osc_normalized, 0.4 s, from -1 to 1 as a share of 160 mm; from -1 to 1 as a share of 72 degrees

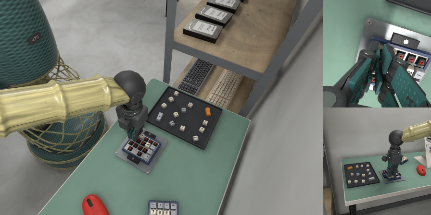R 709 -152 51, 0 0 -100, 99 -10 0, 6. Camera 905 -425 658, -21 55 -81, 92 39 3

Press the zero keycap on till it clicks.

[-0.005, 0.001, -0.064, 0.000, -0.002, -0.001, 0.86]
